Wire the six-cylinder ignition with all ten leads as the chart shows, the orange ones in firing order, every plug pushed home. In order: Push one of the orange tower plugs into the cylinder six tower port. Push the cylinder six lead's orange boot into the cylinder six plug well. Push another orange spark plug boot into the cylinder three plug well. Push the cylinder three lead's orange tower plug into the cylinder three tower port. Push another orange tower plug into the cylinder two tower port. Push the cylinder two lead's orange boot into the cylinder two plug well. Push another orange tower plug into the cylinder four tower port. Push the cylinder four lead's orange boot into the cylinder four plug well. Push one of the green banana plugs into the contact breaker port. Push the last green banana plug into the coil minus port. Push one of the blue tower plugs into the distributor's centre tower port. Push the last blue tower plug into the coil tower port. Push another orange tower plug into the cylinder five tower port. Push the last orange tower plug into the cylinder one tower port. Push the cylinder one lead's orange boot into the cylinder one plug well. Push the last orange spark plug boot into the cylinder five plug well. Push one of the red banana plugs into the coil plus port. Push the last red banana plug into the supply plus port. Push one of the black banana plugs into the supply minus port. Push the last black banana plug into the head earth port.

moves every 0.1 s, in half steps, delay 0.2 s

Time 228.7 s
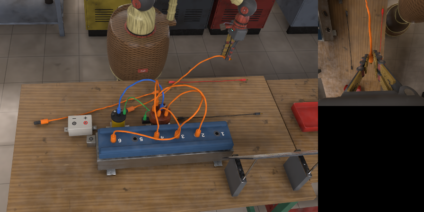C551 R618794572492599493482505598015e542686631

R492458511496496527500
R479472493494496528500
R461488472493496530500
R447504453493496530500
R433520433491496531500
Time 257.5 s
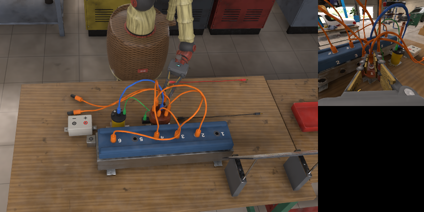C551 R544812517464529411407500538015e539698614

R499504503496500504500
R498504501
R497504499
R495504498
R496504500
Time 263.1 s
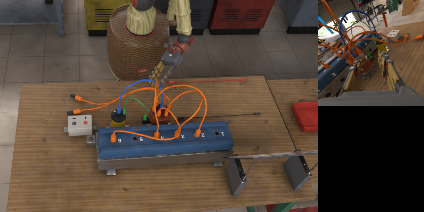C551 R530813537449533421433542561048e534695625

R426480513469554453500
R426480508468556454500
R427482506465556457500
R429482502464556460500
R429484502465556462500
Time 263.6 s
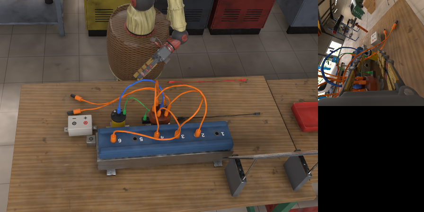C551 R510808541432542440493578562048e524692630

R430486499462558465500
R429490497461558468500
R431492497461558468500
R433494496461558471500
R430498495461560472500
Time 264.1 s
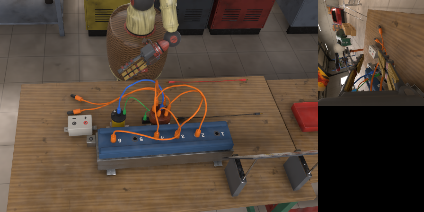C551 R493805540423550461542587527048e518692631

R430502495461560475500
R432506494460560478500
R434512493460560478500
R434518493461562480500
R434522493461562481500
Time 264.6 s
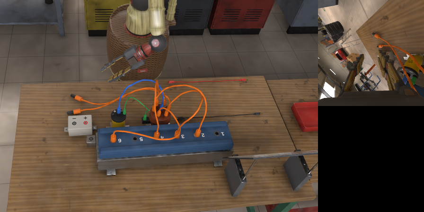C551 R475806538422561484562570465048e514694625

R436530494463562485500
R441536494464564487500
R445542497464566487500
R447550497465566488500
R453558499468566489500
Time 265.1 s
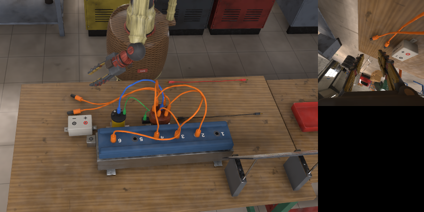C551 R455814536432573507529535411048e507699614

R457562499470566490500
R464564500473560491500
R474566502477550494500
R482562505483538497500
R491552504488522499500
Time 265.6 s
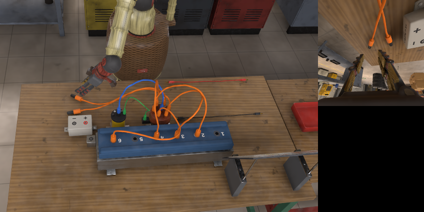C551 R443831534450584522471508405048e497709600

R497540504493510499500
R502526504
R503512501500500500500
hold
hold
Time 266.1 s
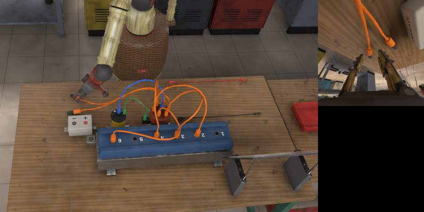C551 R440845535457587524452500412048e493716595

hold
hold
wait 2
R504498503
Re504508503
R504496503
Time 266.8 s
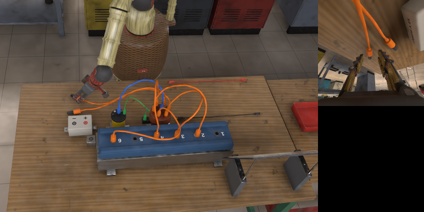C551 R440845535457587524452500412048e493716594

hold
hold
R502498504498500501482
R499498507496500497500
R498498510496500493500
R496498509496502491500
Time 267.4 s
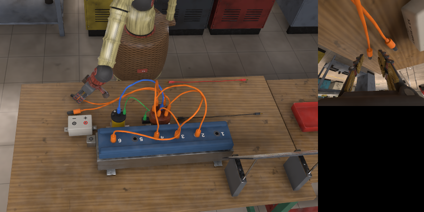C551 R441846535456587524452500412048e493717595

R496500509495502494500
R497500508495500494500
R499502507497500495500
R498504505
R499506503
